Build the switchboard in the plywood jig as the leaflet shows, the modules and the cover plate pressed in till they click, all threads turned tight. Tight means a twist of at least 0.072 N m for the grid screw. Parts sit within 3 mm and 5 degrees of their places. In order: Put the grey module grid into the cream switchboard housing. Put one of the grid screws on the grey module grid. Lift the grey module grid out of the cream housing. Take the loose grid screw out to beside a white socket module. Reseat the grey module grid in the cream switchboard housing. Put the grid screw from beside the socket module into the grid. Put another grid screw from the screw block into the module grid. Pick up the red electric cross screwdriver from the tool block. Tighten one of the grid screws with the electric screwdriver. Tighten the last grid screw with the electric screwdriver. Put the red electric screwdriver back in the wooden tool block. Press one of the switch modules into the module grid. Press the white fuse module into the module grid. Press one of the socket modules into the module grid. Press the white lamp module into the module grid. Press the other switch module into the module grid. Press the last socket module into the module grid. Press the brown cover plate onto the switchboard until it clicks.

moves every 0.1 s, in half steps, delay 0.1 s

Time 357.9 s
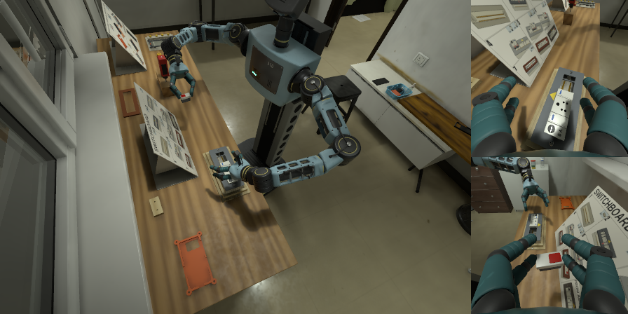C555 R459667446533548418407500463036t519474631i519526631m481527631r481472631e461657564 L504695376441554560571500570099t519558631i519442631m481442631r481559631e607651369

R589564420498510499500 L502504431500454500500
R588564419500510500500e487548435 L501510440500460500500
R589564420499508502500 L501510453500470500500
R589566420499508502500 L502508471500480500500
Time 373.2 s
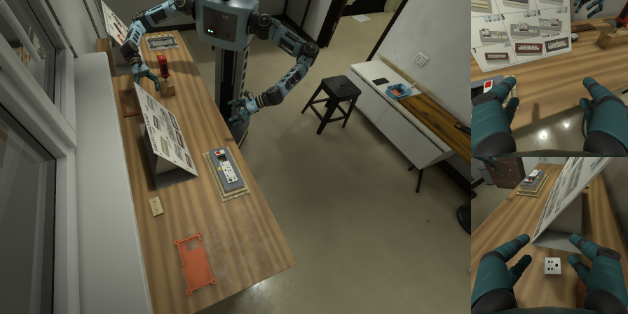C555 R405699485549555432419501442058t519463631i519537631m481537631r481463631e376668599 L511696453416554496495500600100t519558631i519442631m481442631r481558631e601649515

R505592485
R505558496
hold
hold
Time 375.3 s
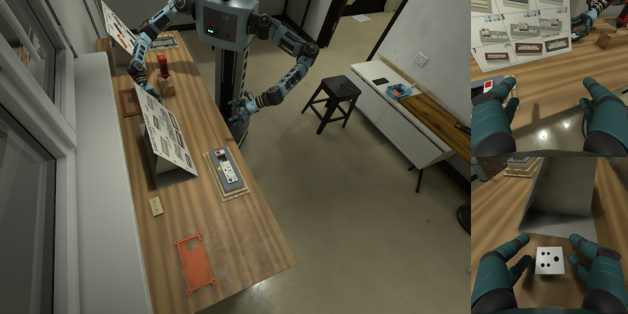C555 R405722482547556431417500444058t519463631i519537631m481537631r481463631e383678595 L511696453416554496496500600100t519558631i519442631m481442631r481558631e601649515

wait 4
Rt500511500i500489500m500489500r500511500
Rt500509499i500487499m500486499r500514499
Rt500504500i500496500m500496500r500504500
Rt500504500i500496500m500495500r500504500
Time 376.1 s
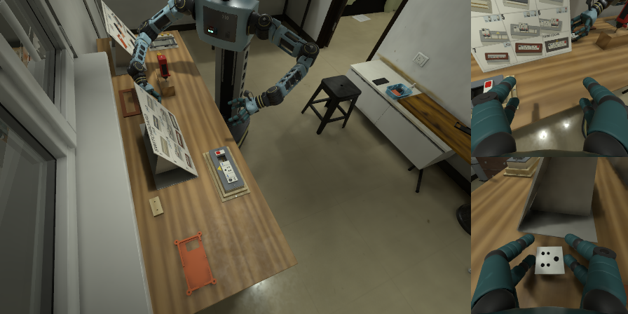C555 R405722482547556432417500444041t519471631i519528631m481529631r481471631e383678595 L511696453416554496496500600100t519558631i519442631m481442631r481558631e601649515

Rt500512497i500483495m500481495r500518495
Rt500526491i500463484m500462484r500538485
Rt500531485i500454473m500452472r500548473
Rt500491503i500512504m500498501r500502501
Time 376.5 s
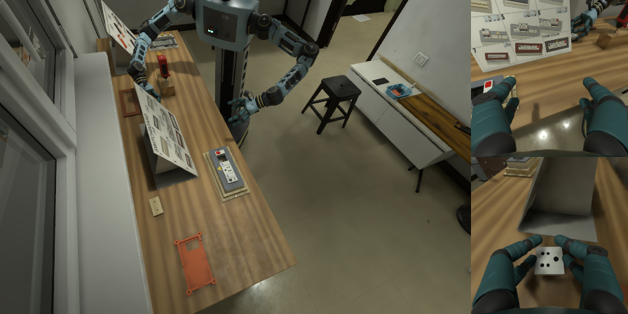C555 R405722482547556432417500444003t519488626i519507624m481527631r481472630e383678595 L511696453416554496496500600100t519558631i519442631m481442631r481558631e601649515

R501490502r500502501
R501474502i500525509
R500450504m500496500r500504500
R499424509i500505501m500495499r500505500
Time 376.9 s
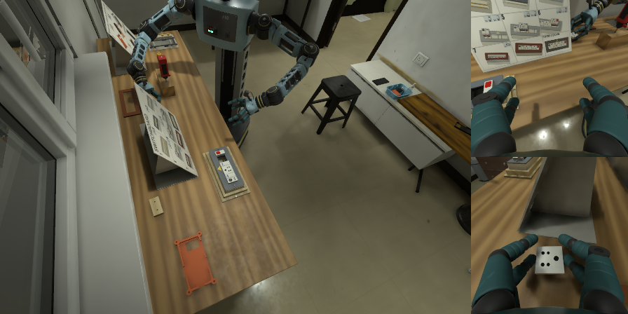C555 R405720482547556432417500444032t519475631i519523631m481529632r481471632e382678595 L511696453416554496496500600100t519558631i519442631m481442631r481558631e601649515

R501400517r500506499
R501382528501500502500m500494498
R501372534r500507499
R504366535503500501500m500493498e470436527
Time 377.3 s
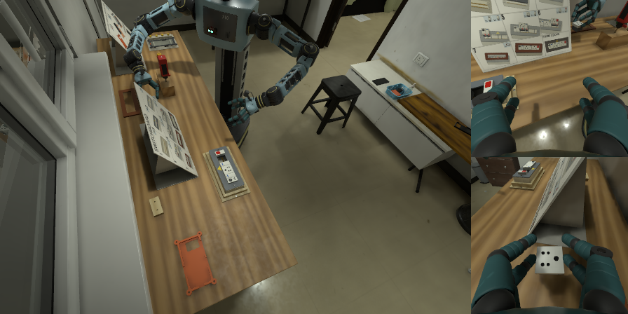C555 R405704484546556431417500444036t519474631i519526631m481529632r481471632e378672598 L511696453416554496496500600100t519558631i519442631m481442631r481558631e601649515

R508364531r500508498
R516364528502498499500
R529370529502498499500m500492499r500509498
R547378537503498501500r500509498
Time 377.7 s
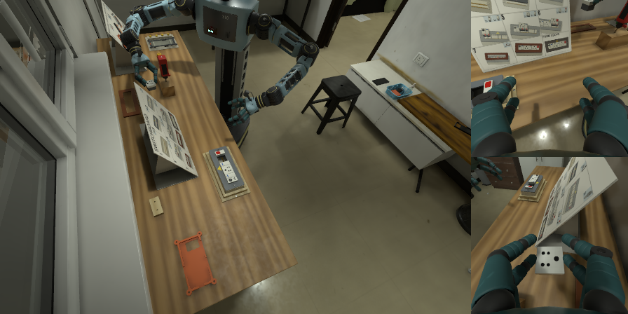C555 R407682489546557432417500444036t519474631i519526631m481529631r481472632e374662602 L511696453416554496496500600100t519558631i519442631m481442631r481558631e601649515

R561392549502496499500m500491498
R572406559499494498500m500490498r500509498
R570426560497490497500r500510498
R562444550497490497500m500489498r500510497
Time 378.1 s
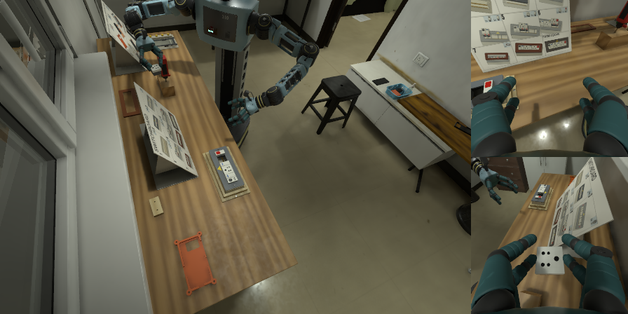C555 R416665497547557433418500443036t519474631i519526631m481529631r481472632e372655604 L511696453416554496496500600100t519558631i519442631m481442631r481558631e601649515

R547464535
R527480519499494498500m500488498r500511497
hold
R506496504m500487497
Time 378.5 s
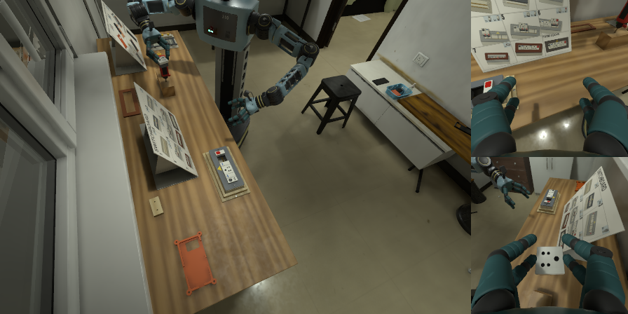C555 R423659502550556434420500440036t519474631i519526631m481528631r481472631e371652607 L511696453416554496496500600100t519558631i519442631m481442631r481558631e601649515

Rr500512497
hold
Rm500486497r500513497
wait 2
R501498502m500485496r500514497
hold
Rm500484496
Rr500515497
Rm500484496
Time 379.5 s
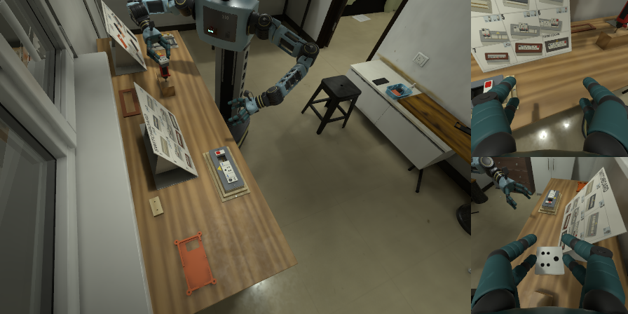C555 R424659502551556434421500439036t519474631i519526631m481528631r481472631e371652606 L511696453416554496495500600100t519558631i519442631m481442631r481558631e601649515

Rr500516497
Rm500483496r500516496
Rr500517496
R501500502m500483495 B501501500
B503503500
Rm500482495r500518495 B504504500
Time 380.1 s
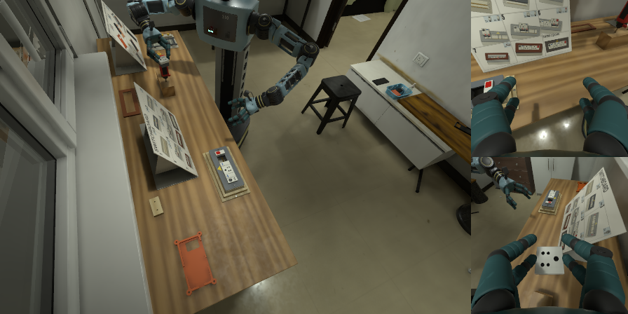C555 R424659502551556434421500439036t519474631i519526631m481528631r481472632e372652606 L511696452416554496495500600100t519558631i519442631m481442631r481558631e601649515

B504504500
B504504500
Rm500481495r500519495 B505505500
B506506500
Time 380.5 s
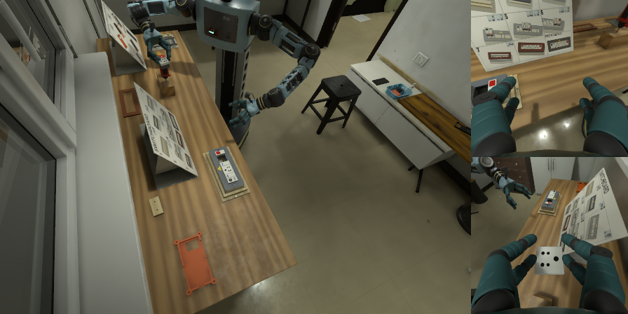C555 R425659499551556434421500439036t519474631i519526631m481528631r481472632e373652604 L512696450416554496496500600100t519558631i519442631m481442631r481558631e602649513

B507507500
Rr500520494 B507507500
B507507500
Rm500480494r500521494 B507507499
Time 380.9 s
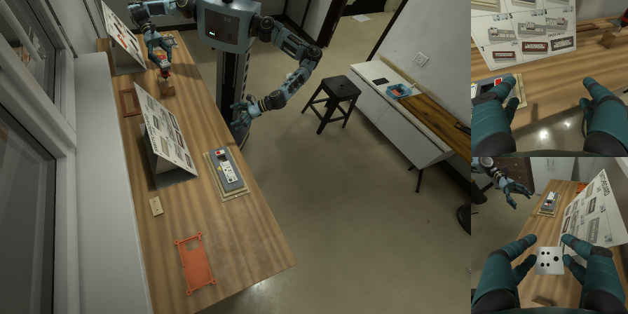C555 R427659495551556434421500439036t519474631i519526631m481528631r481472631e374653600 L514696446416554496495500600100t519558631i519442631m481442631r481558631e604649509

B507508499
B507508500
Rm500479494r500522493 B507507500
B507506500
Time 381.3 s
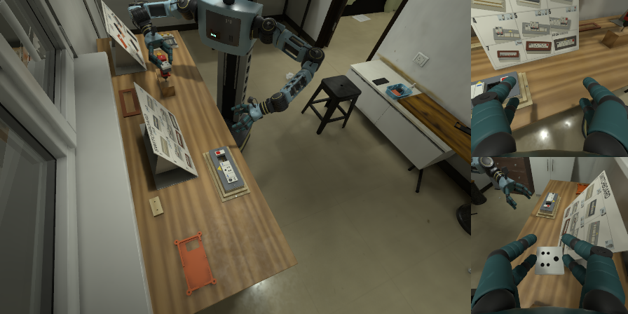C555 R429659491550556434421500439036t519474631i519526631m481528631r481472631e376652596 L516696442416554496496500600100t519558631i519442631m481442631r481558631e606649505

B506506500
Rm500478494 B505506500
Rr500523493 B505505500
R502498504 B505504500
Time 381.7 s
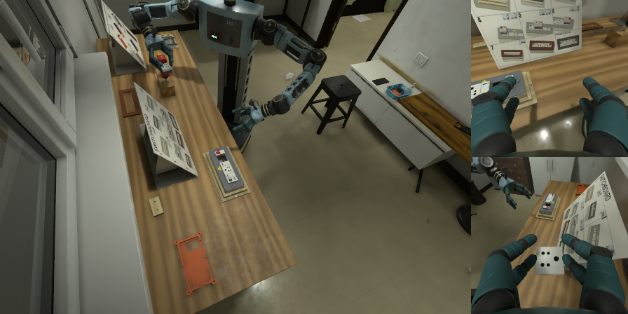C555 R430659488550556434421500439036t519474631i519526631m481528631r481472631e377652593 L517696438416554496496500600100t519558631i519442631m481442631r481558631e607649501

Rm500477493 B504504500
Rr500523492 B502503500
Rr500524492 B501502500
hold
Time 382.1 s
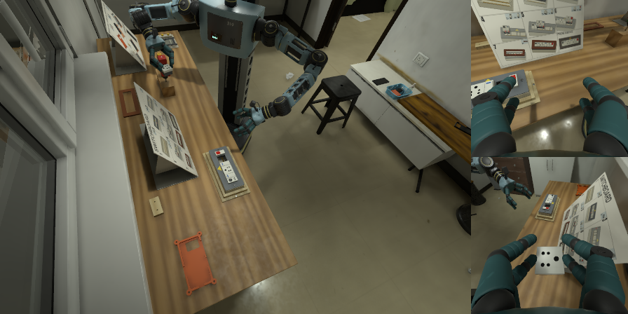C555 R431659486550556434421500439036t519474631i519526631m481528631r481472631e378652590 L518696436416554497496500600100t519558631i519442631m481442631r481558631e608649499

Rm500476493 B505504500
Rm500476492r500524492 B514513500
B524524499
Rm500475492r500525492 B532533499
